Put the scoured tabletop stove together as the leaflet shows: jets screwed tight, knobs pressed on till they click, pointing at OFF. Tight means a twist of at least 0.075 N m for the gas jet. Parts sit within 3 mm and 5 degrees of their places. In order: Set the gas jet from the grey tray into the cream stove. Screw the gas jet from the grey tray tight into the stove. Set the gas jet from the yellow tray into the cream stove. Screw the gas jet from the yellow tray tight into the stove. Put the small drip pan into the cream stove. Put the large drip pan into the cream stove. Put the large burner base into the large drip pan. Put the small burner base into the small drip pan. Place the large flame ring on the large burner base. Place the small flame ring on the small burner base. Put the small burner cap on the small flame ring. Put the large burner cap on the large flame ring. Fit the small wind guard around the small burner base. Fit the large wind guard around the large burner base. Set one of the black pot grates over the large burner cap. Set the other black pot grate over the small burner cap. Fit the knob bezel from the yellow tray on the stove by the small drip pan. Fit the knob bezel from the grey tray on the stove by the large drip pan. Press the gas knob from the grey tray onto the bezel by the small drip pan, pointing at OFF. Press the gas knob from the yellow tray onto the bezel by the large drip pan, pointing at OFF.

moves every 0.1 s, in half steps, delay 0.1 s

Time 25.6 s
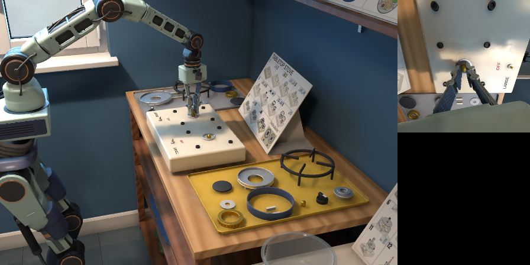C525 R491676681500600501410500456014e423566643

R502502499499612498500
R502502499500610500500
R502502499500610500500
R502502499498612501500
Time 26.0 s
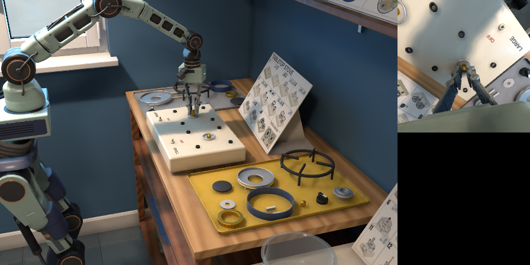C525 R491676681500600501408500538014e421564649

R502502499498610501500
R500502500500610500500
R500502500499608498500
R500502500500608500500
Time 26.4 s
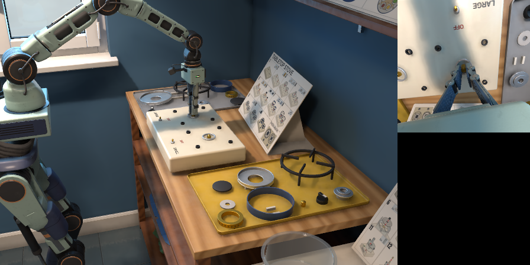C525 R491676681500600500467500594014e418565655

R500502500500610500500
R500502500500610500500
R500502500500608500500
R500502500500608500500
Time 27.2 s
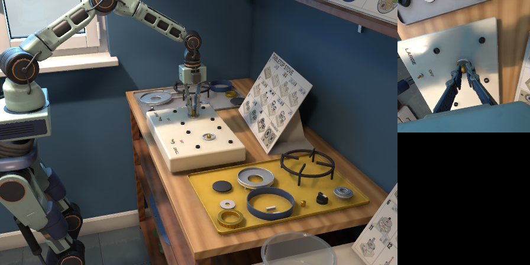C525 R491677681500600501597500524014e414567667

R500502500500610500500
R500502500498608501500
R500502500498608501500e488520530
R500500500500610500500
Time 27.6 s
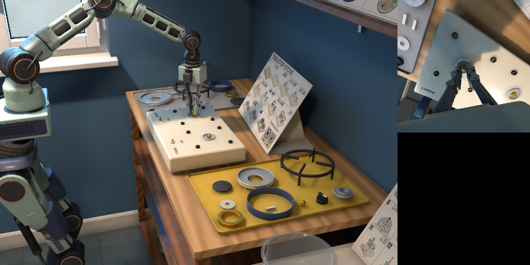C525 R491677681499600500583501445014e412570672

R500500500499610498500
R500500500499602498500
R500500500500562500500
R500500500500520500500
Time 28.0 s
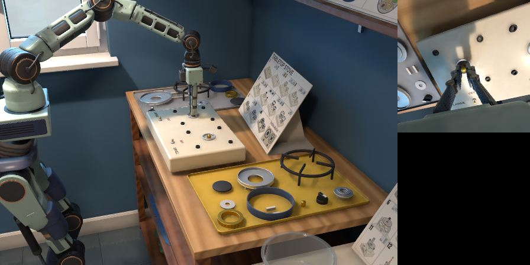C525 R491677681500600500521500402014e410573677

hold
hold
R500500500500500500510
hold
hold
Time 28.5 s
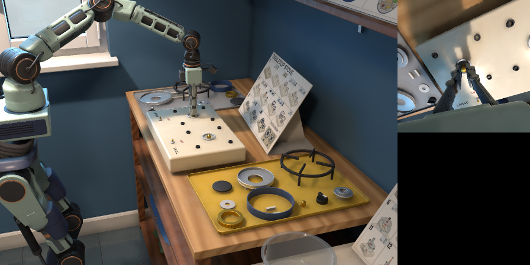C525 R491677681500600500518500402015e409574678

hold
R502500499500476500500
R502500499500432500500
R500500500500400500500
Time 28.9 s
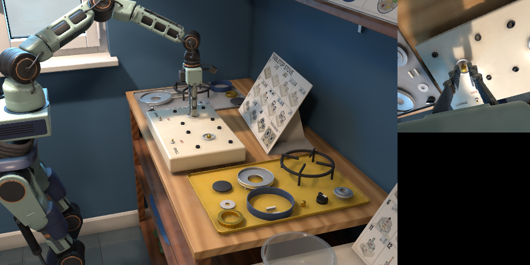C525 R491677681500600500524500403024e410573677

R498500501498390501500
R500500500500390500500
R500500500500390500500
R499500498500390500500
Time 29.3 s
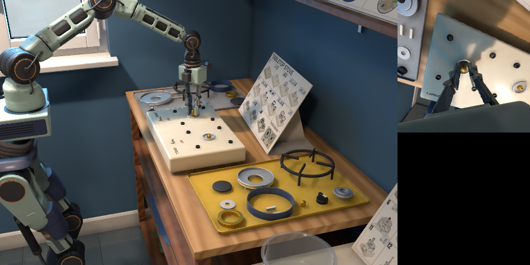C525 R491677681500600500586500449024e412570672

R500500500500390500500
R500500500500390500500e508492481
R500500500500392500500
R500500500500390500500
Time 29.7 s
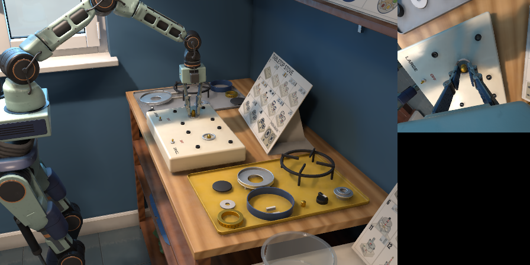C525 R491677680500600500595500530024e413568668

R502500499500390500500
R500500500500392500500
R501500502500392500500
R500500500498390501500
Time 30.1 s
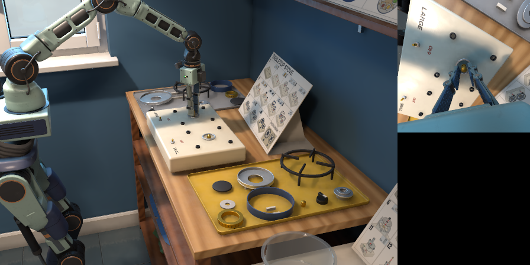C525 R491677680500600500542500591024e416566662

R500500500500392500500
R500500500500392500500
R499500498500390500500
R500500500500390500500
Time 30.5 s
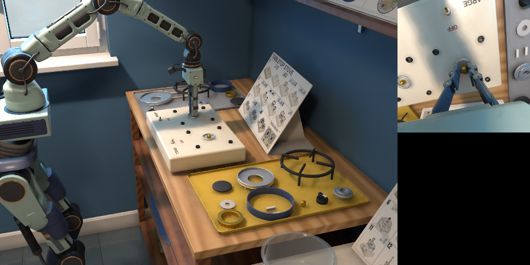C525 R491677681500600500461500592024e418565656

R500500500500390500500
R500500500498392501500
R500500500498392501500
R500500500500390500500
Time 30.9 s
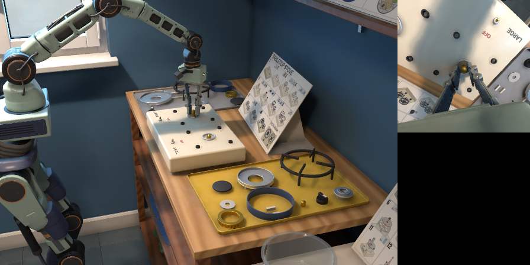C525 R491677680500600500406500533024e421565649

R500500500500392500500
R500500500500390500500
R500500500500392500500
R499502498500390500500
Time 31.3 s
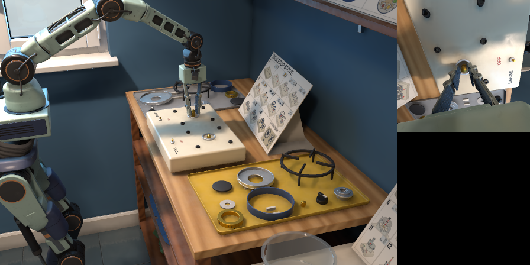C525 R491677681500600500412500452024e423566643

R500502500500390500500
R500500500500392500500
R500500500500392500500
R500500500500390500500
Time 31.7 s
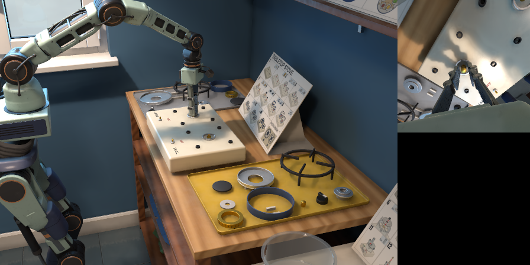C525 R491677680500600500476500403024e425568637

R500500500500390500500
R500500500500416500500
R500500500500462500500
hold
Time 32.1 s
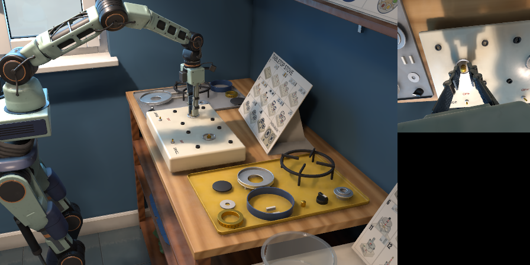C525 R491677680500600500550500414024e428570632

hold
R500500500500502500476
hold
R500500500
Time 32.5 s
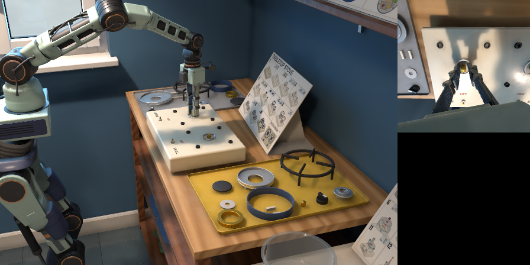C525 R491677681500600500553500416023e428570632

hold
hold
hold
R502500499500506500500
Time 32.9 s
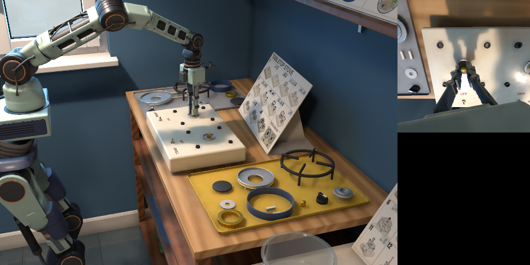C525 R491677681500600500553500415014e428570632

R502500499500546500500
R500500500500588500500
R500500500500606500500
R500500500500608500500
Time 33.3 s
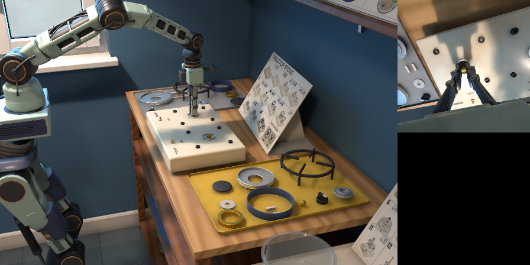C525 R491677681500600500521500402014e427569634

R502500499500608500500
R502500499500610500500
R500500500500608500500
R500500500500608500500
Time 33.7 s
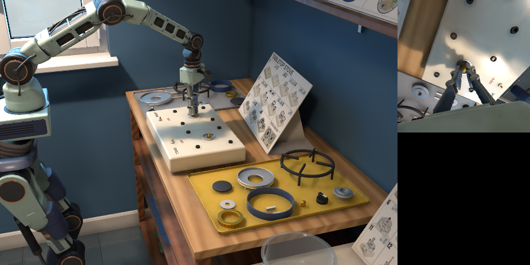C525 R491677681500600500442500418014e424567640

R500500500500608500500
R502500499500608500500
R502500499500610500500
R500500500500610500500
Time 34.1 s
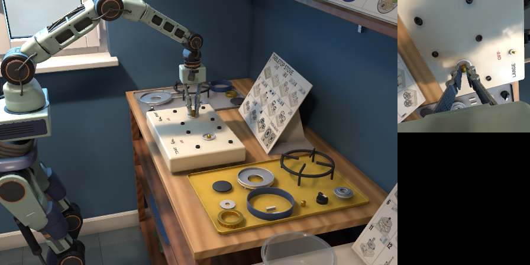C525 R491677681500600500401500487014e422565646

R500500500500610500500
R500500500500608500500
R502500499500608500500
R502498499500608500500
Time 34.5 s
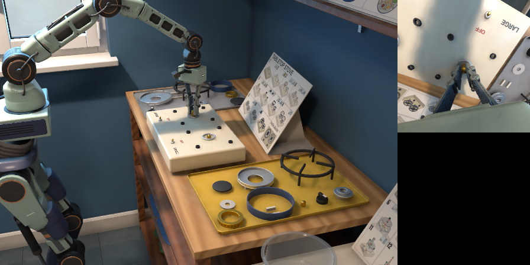C525 R491677681500600500424500565014e420565652

R502498499500610500500
R502498499500608500500e488506536
R502498499500610500500
R500498500500610500500
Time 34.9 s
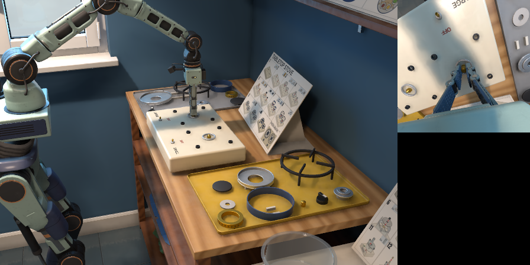C525 R491677681500600500497500600014e417565658

R500498500500608500500
R502498499500610500500
R502498499500608500500
R500498500499606498500
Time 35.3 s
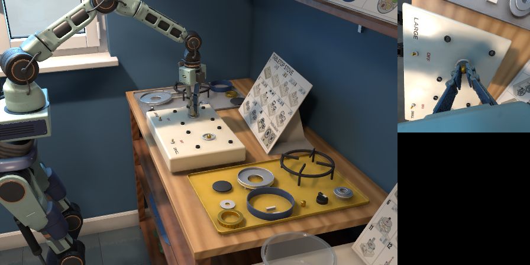C525 R491677681500600501573500568014e415567664

R500498500497610500500
R500498500500610500500
R500498500500610500500
R500498500500610500500
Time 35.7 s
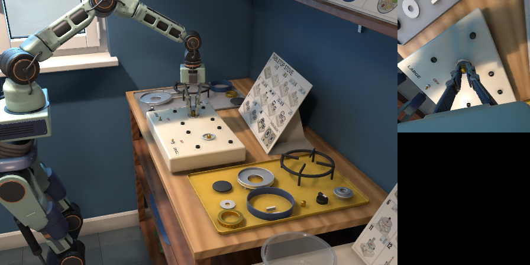C525 R491677681500600500600500493014e413569670

R500498500499608498500
R500498500499610498500
R500498500500610500500
R500498500500602500500
